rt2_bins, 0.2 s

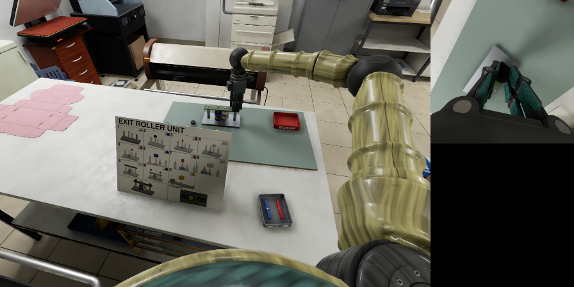R 860 -477 121, 0 0 -100, -98 18 0, 22. Base. Head -24 46. Camera 125 -34 722, 64 -28 -72, -41 -91 0

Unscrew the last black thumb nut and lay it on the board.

0 128 128 128 128 128 208 255 128 128 128 128 128
